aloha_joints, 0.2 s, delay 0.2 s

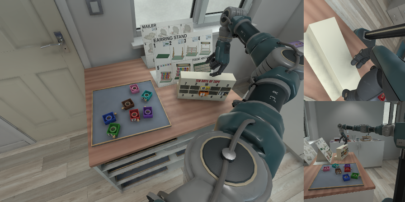R joints 81 98 -73 54 -84 112 -16, 251 -709 1025, 47 -1 -89, -77 50 -41, 57, tips 15 11 124, 24 82 125, 6 83 125, -10 41 66, -21 39 59. Torso joints 701. Base. Head -50 48. Camera 102 -68 1421, 43 -51 -74, -77 -64 0
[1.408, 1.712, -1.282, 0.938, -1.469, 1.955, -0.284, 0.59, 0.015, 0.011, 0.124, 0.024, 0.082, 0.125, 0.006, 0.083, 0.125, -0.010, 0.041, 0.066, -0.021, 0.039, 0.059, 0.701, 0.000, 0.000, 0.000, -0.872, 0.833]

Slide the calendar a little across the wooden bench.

[1.388, 1.635, -1.212, 0.858, -1.639, 1.994, -0.626, 0.43, 0.015, 0.019, 0.124, 0.024, 0.074, 0.125, 0.006, 0.075, 0.126, -0.010, 0.041, 0.066, -0.021, 0.039, 0.059, 0.701, 0.000, 0.000, 0.000, -0.872, 0.833]
